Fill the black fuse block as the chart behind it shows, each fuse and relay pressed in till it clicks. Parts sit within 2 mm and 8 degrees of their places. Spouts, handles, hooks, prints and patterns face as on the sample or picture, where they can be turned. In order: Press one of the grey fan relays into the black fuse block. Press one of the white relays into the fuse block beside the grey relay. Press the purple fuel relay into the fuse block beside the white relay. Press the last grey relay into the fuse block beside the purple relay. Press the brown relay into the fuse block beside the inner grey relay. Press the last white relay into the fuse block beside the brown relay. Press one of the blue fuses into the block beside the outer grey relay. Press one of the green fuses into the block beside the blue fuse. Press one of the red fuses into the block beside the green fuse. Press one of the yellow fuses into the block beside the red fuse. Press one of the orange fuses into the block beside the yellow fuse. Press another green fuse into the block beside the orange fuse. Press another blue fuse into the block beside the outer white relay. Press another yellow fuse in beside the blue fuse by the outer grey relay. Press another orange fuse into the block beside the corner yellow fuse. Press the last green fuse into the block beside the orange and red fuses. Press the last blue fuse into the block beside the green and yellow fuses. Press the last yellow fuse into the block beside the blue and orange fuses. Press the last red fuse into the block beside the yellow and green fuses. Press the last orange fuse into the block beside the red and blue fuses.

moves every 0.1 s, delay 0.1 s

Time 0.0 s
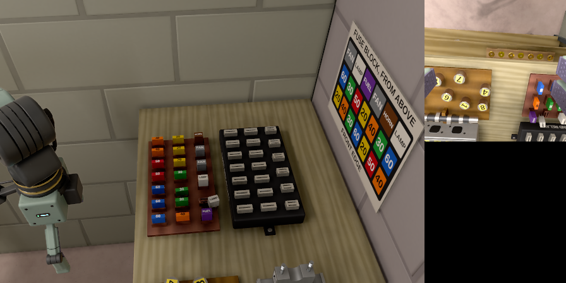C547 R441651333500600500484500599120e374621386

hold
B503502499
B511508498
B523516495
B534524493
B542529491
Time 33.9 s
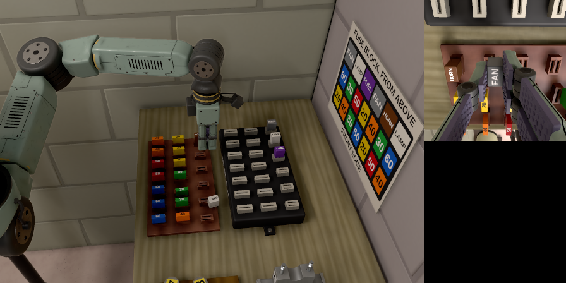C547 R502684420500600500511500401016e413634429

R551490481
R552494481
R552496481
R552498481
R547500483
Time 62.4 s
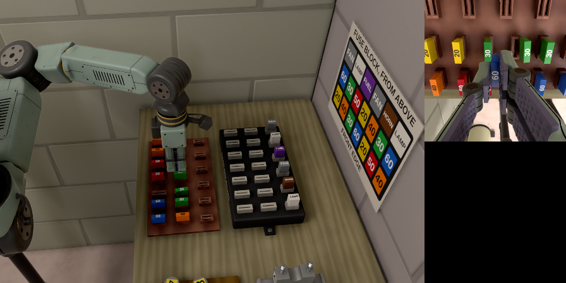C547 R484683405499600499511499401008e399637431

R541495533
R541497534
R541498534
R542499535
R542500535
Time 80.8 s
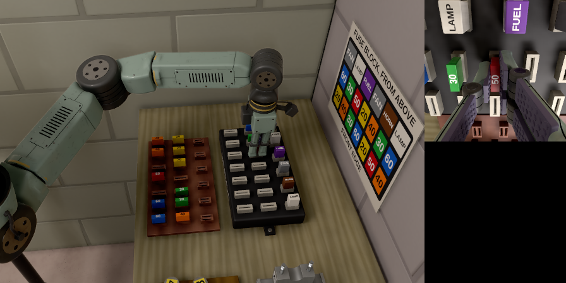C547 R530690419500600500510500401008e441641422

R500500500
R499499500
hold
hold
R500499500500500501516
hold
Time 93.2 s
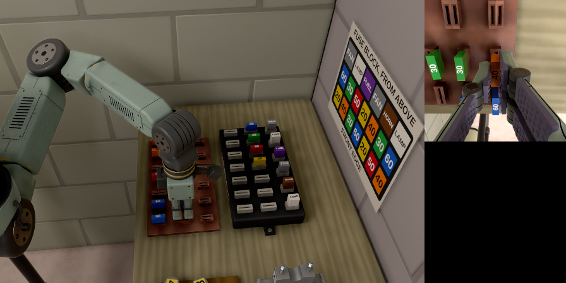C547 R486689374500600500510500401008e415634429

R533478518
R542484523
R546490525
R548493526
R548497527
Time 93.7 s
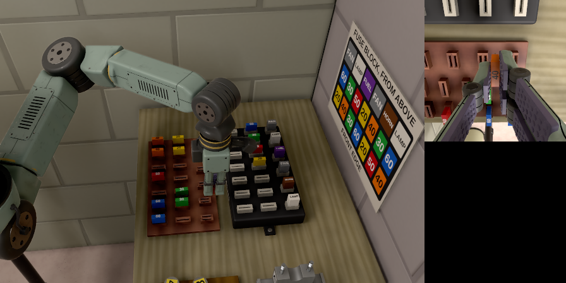C547 R507681385499600499510499401008e428632425

R547499526
R544501524
R537502521
R529503517
R522503512501500499500
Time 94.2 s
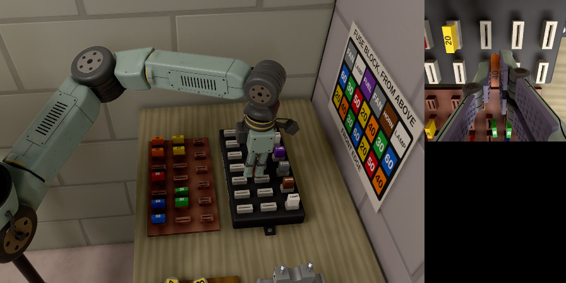C547 R529681397499600499510499401008e443635419

R514503507
R507502504
hold
R501501500
hold
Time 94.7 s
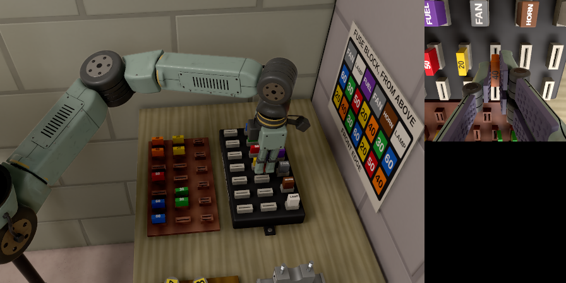C547 R532682399500600500510500401008e445635418

hold
R500506500
R500512500
R500516500
R500514500
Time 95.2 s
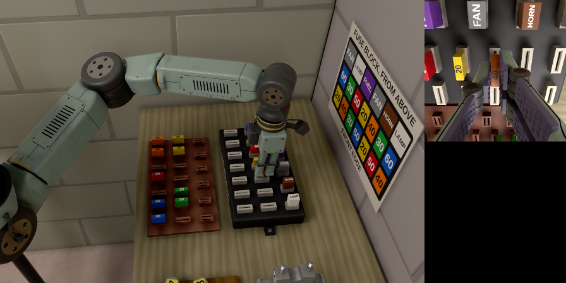C547 R532686398500600500510500401008e445637419

R500512500
R500512500
R500512500
R501513500
R501515500
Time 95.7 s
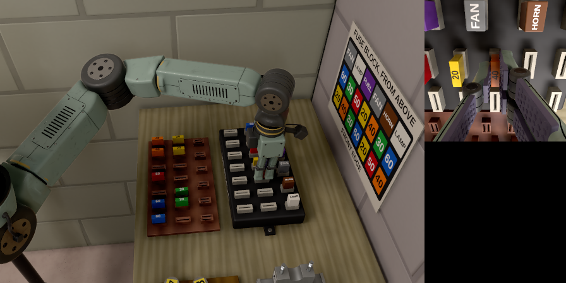C547 R532689398500600500510500401009e445638419

R501514500
hold
hold
R500504500
R499500500
R499499500
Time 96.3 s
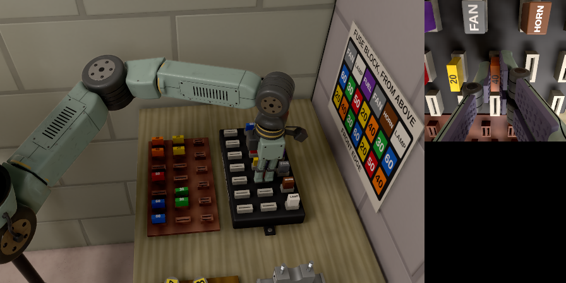C547 R533690398500600500510500401008e445639419

hold
hold
R499499500500500500516
hold
hold
hold
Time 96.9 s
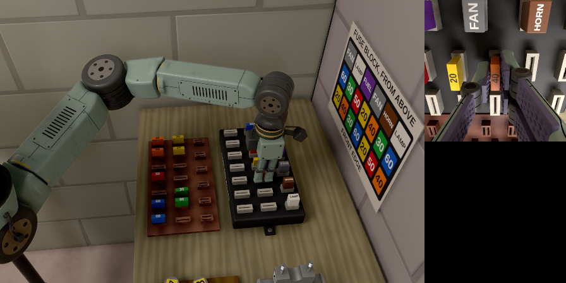C547 R532690398500600500510500401017e445639419

hold
hold
R500495500
R500486500
R497477499500500500492
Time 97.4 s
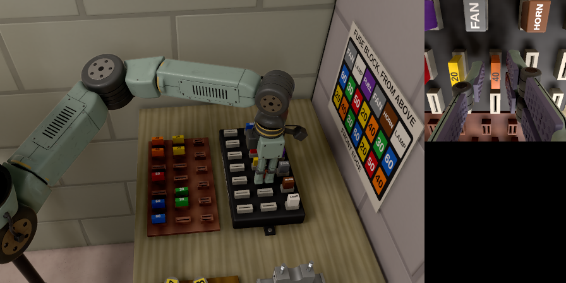C547 R532687399500600500510500401024e445638419

R490471497
R476475496501500501500e481490506
R460486493502499501500e468493513
R449498491502498501500e459494516
R446503490502498501500
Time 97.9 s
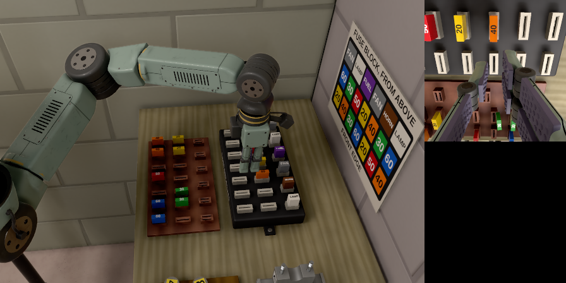C547 R514678395500600503512503401016e433632423

R445505490502498501500
R446507490502498501500
R450511491502498501500
R454515491503498501500
R465516493502498502500
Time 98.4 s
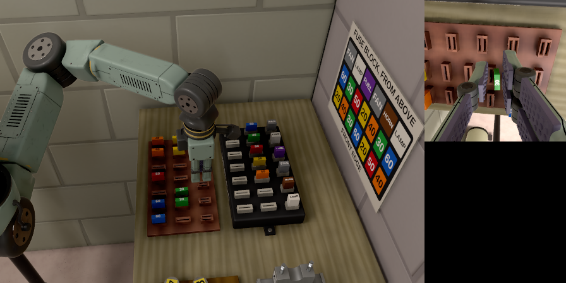C547 R490682391500600508515508401016e411631428

R477516496502498502500
R487514498
R494510499
R498506499
R500502500500500500500
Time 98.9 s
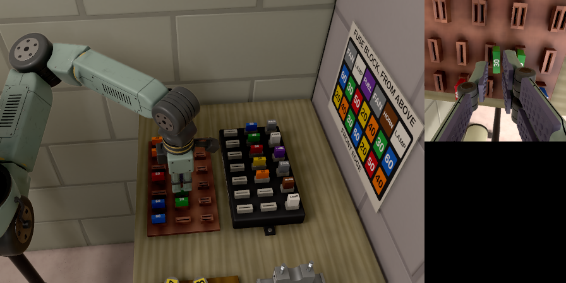C547 R483689390498600510517510402016e406632429

hold
R500500500
hold
R500507500501500500500
R500519501502500501500
R501523501502500501484
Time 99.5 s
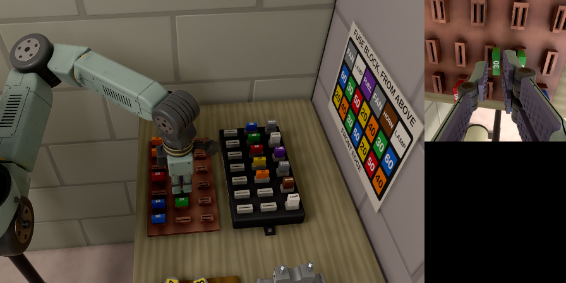C547 R483692390498599511517511402016e407633429

R501515501
R500505501
hold
hold
hold
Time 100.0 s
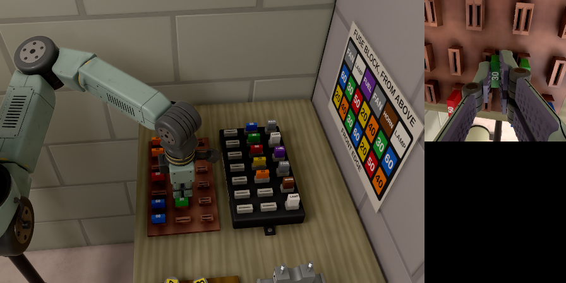C547 R484696390497599512517512402008e408634429

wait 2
R500498500
R500493499
R500490499
R500490499
R500492499
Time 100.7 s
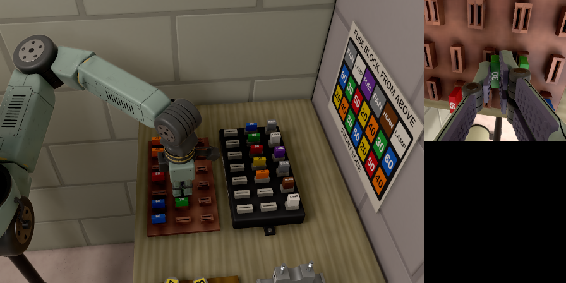C547 R484693390498599512517512402008e407632429

hold
hold
hold
R504492500
R510484500
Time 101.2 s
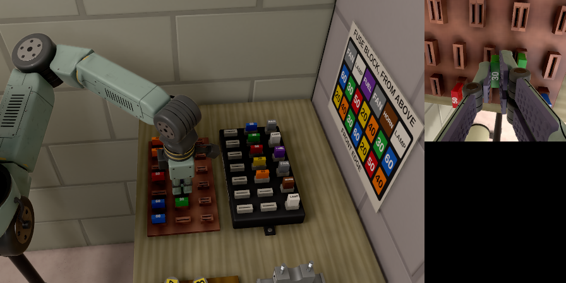C547 R484691390497599512517512402008e408631428

R523481499499501500500
R535482499498502499500
R546486499497502499500
R553490499497501499500
R556494498497501499500
